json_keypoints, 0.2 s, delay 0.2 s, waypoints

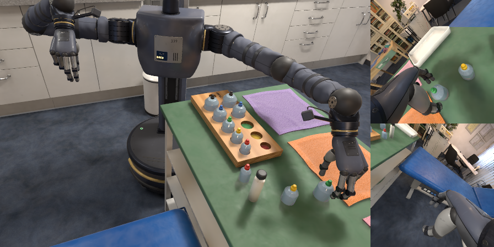R 436 -273 173, 0 0 -100, 97 26 0, 57, tips 15 11 124, 24 83 125, 6 83 125, -10 40 66, -21 39 60. L 714 522 58, 0 0 -100, -99 -17 0, 60, tips 15 -10 125, 23 -84 125, 7 -84 125, -10 -40 66, -21 -39 60. Base. Camera 1184 134 600, -78 -3 -63, -8 100 5
{"right": {"points": [436.4, -272.9, 292.8, 399.3, -283.3, 172.9, 473.4, -263.6, 172.8], "thumb": [14.9, 10.9, 124.5], "index": [23.6, 82.7, 125.4], "middle": [6.1, 82.7, 125.3], "ring": [-9.8, 39.8, 65.9], "little": [-21.4, 38.8, 59.5]}, "left": {"points": [713.9, 522.0, 177.7, 674.3, 515.7, 57.8, 752.9, 528.8, 57.6], "thumb": [14.9, -9.6, 124.6], "index": [23.4, -84.5, 125.5], "middle": [6.5, -83.9, 125.4], "ring": [-9.8, -40.4, 66.1], "little": [-21.4, -39.1, 59.9]}, "base": [0.0, 0.0, 0.000]}

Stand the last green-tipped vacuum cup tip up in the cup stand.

{"right": {"points": [436.1, -273.5, 292.5, 398.6, -283.6, 172.6, 473.5, -264.7, 172.4], "thumb": [14.9, 10.2, 124.5], "index": [23.8, 83.3, 125.4], "middle": [6.6, 82.1, 125.3], "ring": [-9.9, 39.9, 65.4], "little": [-20.9, 39.0, 58.6]}, "left": {"points": [713.9, 521.9, 154.1, 674.6, 515.7, 34.1, 753.2, 529.0, 34.2], "thumb": [15.0, -9.3, 124.6], "index": [23.7, -83.8, 125.5], "middle": [6.6, -83.3, 125.4], "ring": [-9.7, -39.7, 64.5], "little": [-21.5, -39.3, 59.0]}, "base": [0.0, 0.0, -0.001]}
